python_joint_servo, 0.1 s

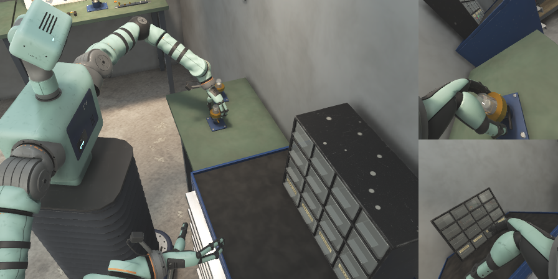R joints 0 65 5 118 -99 24 -123, 475 -297 304, 36 91 -20, 93 -37 3, 81, tips 13 -10 103, 18 89 104, 3 90 105. L joints 36 88 -61 95 120 -31 -29, 437 420 66, -2 -1 -100, -83 56 1, 60, tips 12 -3 105, 20 -75 105, 5 -76 105. Torso joints 304. Base. Camera 564 -721 1069, -10 69 -71, 99 10 -4
right.servo_j([0.003, 1.136, 0.081, 2.060, -1.725, 0.426, -2.153])
right.gripper.move(0.081)
right.move_thumb(0.013, -0.010, 0.103)
right.move_index(0.018, 0.089, 0.104)
right.move_middle(0.003, 0.090, 0.105)
left.servo_j([0.621, 1.532, -1.066, 1.661, 2.101, -0.533, -0.500])
left.gripper.move(0.060)
left.move_thumb(0.012, -0.003, 0.105)
left.move_index(0.020, -0.075, 0.105)
left.move_middle(0.005, -0.076, 0.105)
torso.move(0.304)
base.move(0.000, 0.000, 0.000)

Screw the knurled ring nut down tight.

right.servo_j([0.004, 1.136, 0.080, 2.060, -1.728, 0.426, -2.150])
left.servo_j([0.720, 1.582, -1.229, 1.774, 1.573, -0.365, 0.155])
left.move_thumb(0.012, -0.002, 0.105)
left.move_index(0.020, -0.076, 0.105)
